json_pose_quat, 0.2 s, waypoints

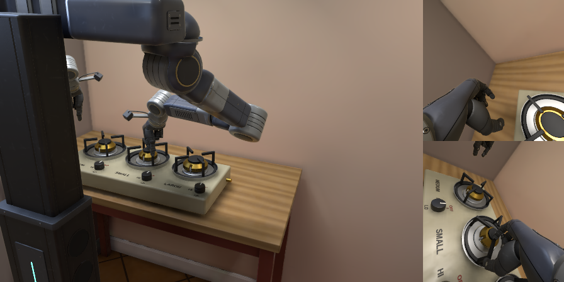R 407 55 146, 2 0 -100, 71 70 1, 29, tips 15 17 124, 16 78 126, 7 45 63, -10 42 56, -22 42 51. L 441 400 220, 0 0 -100, -77 -64 0, 31, tips 15 -15 125, 15 -78 125, 6 -44 74, -10 -41 66, -22 -39 59. Base. Camera -564 -544 637, 87 32 -37, 36 -93 3
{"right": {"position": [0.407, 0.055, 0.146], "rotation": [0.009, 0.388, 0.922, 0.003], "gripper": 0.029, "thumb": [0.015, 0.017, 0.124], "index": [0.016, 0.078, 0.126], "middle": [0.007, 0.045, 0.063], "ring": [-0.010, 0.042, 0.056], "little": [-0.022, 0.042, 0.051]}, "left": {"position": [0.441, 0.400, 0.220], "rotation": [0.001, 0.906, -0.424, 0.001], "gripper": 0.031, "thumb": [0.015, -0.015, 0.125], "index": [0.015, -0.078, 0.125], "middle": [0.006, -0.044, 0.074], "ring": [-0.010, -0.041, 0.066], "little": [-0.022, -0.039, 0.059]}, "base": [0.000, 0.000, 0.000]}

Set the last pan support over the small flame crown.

{"right": {"position": [0.408, 0.055, 0.145], "rotation": [0.010, 0.388, 0.922, 0.005], "gripper": 0.014, "thumb": [0.016, 0.033, 0.121], "index": [0.017, 0.062, 0.123], "ring": [-0.011, 0.042, 0.056], "little": [-0.021, 0.041, 0.051]}, "left": {"index": [0.016, -0.079, 0.125], "ring": [-0.010, -0.040, 0.066], "little": [-0.021, -0.040, 0.058]}}
